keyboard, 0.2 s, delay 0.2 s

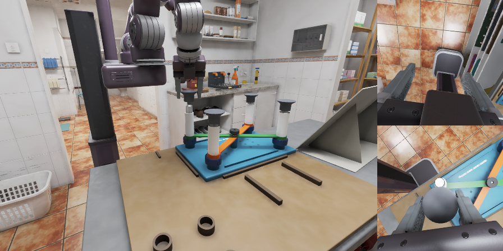R -1 90 600, -2 90 43, 100 1 4, 59. L 37 55 1195, 0 100 0, 43 0 -90, 94. Base. Camera 1192, -1 32 95, 100 2 0

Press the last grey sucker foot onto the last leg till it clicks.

R> a1 f9 w21 x10
